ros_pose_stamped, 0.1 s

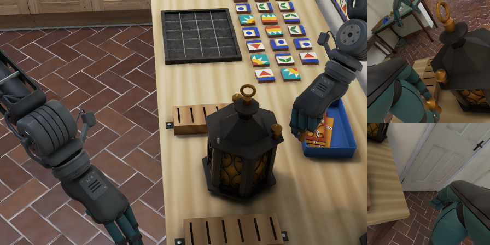R 265 -260 1005, 1 0 -100, 99 17 1, 96, tips 15 -12 123, 21 106 124, 4 106 125, -13 107 122. L 321 209 994, 1 0 -100, 2 100 0, 10, tips 16 -30 124, 15 -65 125, 7 -45 63, -10 -43 56. Base. Camera 733 -499 1752, -55 47 -69, 65 76 0
right_pose: {position: {x: 0.2649, y: -0.2597, z: 1.0054}, orientation: {x: 0.643, y: 0.766, z: 0.004, w: 0.003}}
right_gripper: {position: 0.0960}
right_thumb: {thumb_x: 0.0149, thumb_y: -0.0120, thumb_z: 0.1231}
right_index: {index_x: 0.0211, index_y: 0.1057, index_z: 0.1242}
right_middle: {middle_x: 0.0039, middle_y: 0.1063, middle_z: 0.1253}
right_ring: {ring_x: -0.0125, ring_y: 0.1067, ring_z: 0.1216}
left_pose: {position: {x: 0.3206, y: 0.2092, z: 0.9940}, orientation: {x: 0.009, y: 1.000, z: -0.001, w: 0.005}}
left_gripper: {position: 0.0098}
left_thumb: {thumb_x: 0.0159, thumb_y: -0.0303, thumb_z: 0.1242}
left_index: {index_x: 0.0153, index_y: -0.0648, index_z: 0.1248}
left_middle: {middle_x: 0.0066, middle_y: -0.0454, middle_z: 0.0626}
left_ring: {ring_x: -0.0098, ring_y: -0.0428, ring_z: 0.0557}
base: {forward: 0.0000, left: 0.0000, turn_left: 0.000}

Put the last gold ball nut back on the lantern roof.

right_pose: {position: {x: 0.2650, y: -0.2597, z: 1.0053}, orientation: {x: 0.643, y: 0.766, z: 0.004, w: 0.002}}
left_pose: {position: {x: 0.3278, y: 0.1705, z: 1.0066}, orientation: {x: 0.090, y: 0.996, z: -0.002, w: 0.005}}
left_gripper: {position: 0.0000}
left_thumb: {thumb_x: 0.0173, thumb_y: -0.0445, thumb_z: 0.1201}
left_index: {index_x: 0.0174, index_y: -0.0510, index_z: 0.1204}
left_ring: {ring_x: -0.0098, ring_y: -0.0429, ring_z: 0.0556}
base: {forward: -0.0001, left: -0.0001, turn_left: 0.000}
